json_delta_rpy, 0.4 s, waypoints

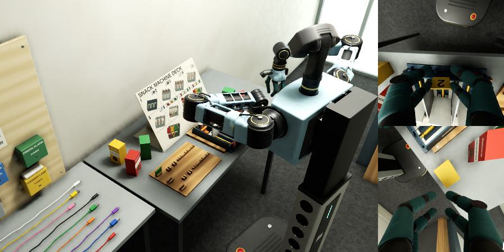R 362 -271 965, 0 0 -100, 92 -39 0, 16, tips 18 -16 131, 19 16 131, -19 16 131, -19 -16 131. L 317 -37 871, 21 -10 -97, -18 97 -14, 32, tips 19 24 131, 19 -24 131, -19 -25 132, -19 26 131. Base. Camera -464 1039 1948, 58 -52 -63, -67 -75 1

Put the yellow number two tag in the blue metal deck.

{"right": {"rotation": {"roll": 0.0, "pitch": 0.1, "yaw": 0.0}, "thumb": {"thumb_x": 0.0, "thumb_y": -0.6, "thumb_z": 0.0}, "index": {"index_x": 0.0, "index_y": 0.1, "index_z": 0.0}, "middle": {"middle_x": 0.0, "middle_y": 0.1, "middle_z": -0.1}, "ring": {"ring_x": 0.0, "ring_y": -0.9, "ring_z": 0.0}}, "left": {"position": {"x": 2.3, "y": 1.2, "z": -13.1}, "rotation": {"roll": 0.1, "pitch": -0.3, "yaw": 0.0}, "thumb": {"thumb_x": 0.0, "thumb_y": 0.2, "thumb_z": 0.4}, "index": {"index_x": 0.0, "index_y": 0.1, "index_z": 0.1}, "middle": {"middle_x": 0.0, "middle_y": 16.0, "middle_z": -5.0}, "ring": {"ring_x": 0.0, "ring_y": -15.9, "ring_z": -4.9}}, "base": {"forward": 0.1, "left": 0.0, "turn_left": 0.0}}
